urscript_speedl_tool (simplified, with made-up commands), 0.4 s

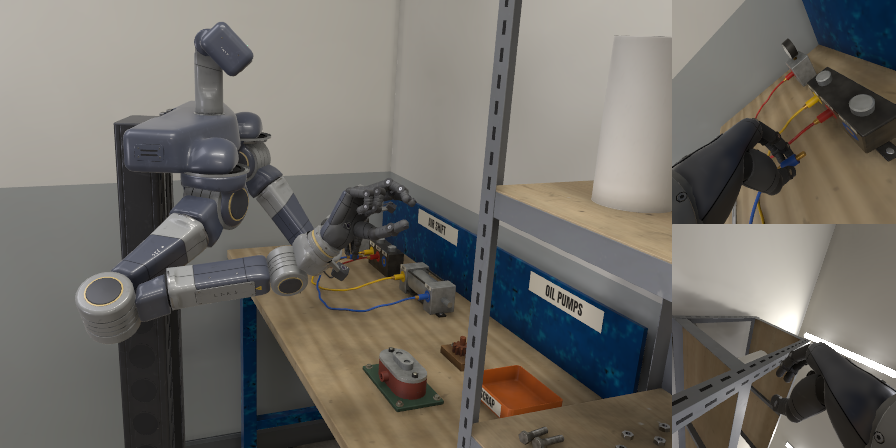R 118 278 1041, 78 -19 -59, 17 -85 50, 26, tips 15 27 124, 24 68 125, 7 68 125, -10 40 66, -21 39 60. L 73 666 1966, 1 100 0, 33 0 -94, 9, tips 16 -34 124, 23 -57 126, 6 -57 125, -10 -43 56, -22 -42 51. Base. Camera 745, 1 28 96, 100 -3 0

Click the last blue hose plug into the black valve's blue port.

right: speedl(in_tool([0.001, 0.000, 0.000, 0.00, 0.00, 0.00]), a=5)
right: rq_move(187)
right: set_thumb([0.000, 0.000, 0.000])
right: set_index([0.000, 0.000, 0.000])
right: set_middle([0.000, 0.000, 0.000])
right: set_ring([0.000, 0.000, 0.000])
right: set_little([0.000, 0.000, 0.000])
left: speedl(in_tool([0.110, -0.003, 0.053, -0.01, 0.01, 0.02]), a=5)
left: rq_move(255)
left: set_thumb([0.000, 0.000, 0.000])
left: set_index([0.000, 0.000, 0.000])
left: set_middle([0.000, 0.000, 0.000])
left: set_ring([0.000, 0.000, 0.000])
left: set_little([0.000, 0.000, 0.000])
set_base([0.000, 0.000, 0.000])
